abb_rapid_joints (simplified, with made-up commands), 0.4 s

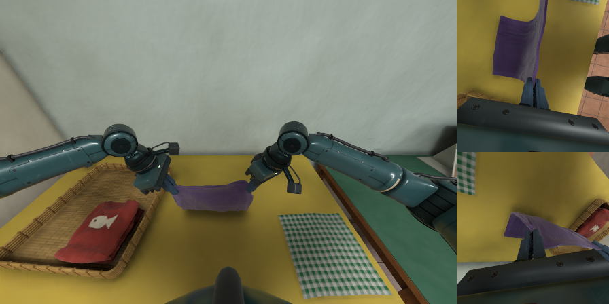R joints 69 38 -67 112 79 -83 -149, 439 -71 232, 11 35 -93, -62 75 21, 4. L joints 78 57 -78 115 91 -73 -34, 434 165 230, 11 -35 -93, -99 -1 -12, 3. Torso joints 441. Base. Head 0 36. Camera 117 0 605, 81 0 -59, 0 -100 0
T_ROB_R: MoveAbsJ [68.9,38.5,-66.6,111.6,79.5,-83.3,-149.4], v10, fine, tool0;
T_ROB_R: g_MoveTo 3.8;
T_ROB_L: MoveAbsJ [77.9,57.4,-78.0,115.3,90.7,-73.3,-33.9], v10, fine, tool0;
T_ROB_L: g_MoveTo 3.0;
Set_torso [441.5];
Set_base [0.0,0.0,0.0];
Set_head [0.0,36.1];

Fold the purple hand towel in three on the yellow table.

T_ROB_R: MoveAbsJ [64.0,40.8,-69.6,118.0,75.3,-80.7,-147.6], v150, fine, tool0;
T_ROB_R: g_MoveTo 0.0;
T_ROB_L: MoveAbsJ [74.1,60.8,-81.9,121.9,86.2,-68.6,-31.1], v150, fine, tool0;
T_ROB_L: g_MoveTo 0.1;
Set_torso [443.6];
Set_base [0.0,0.2,0.0];
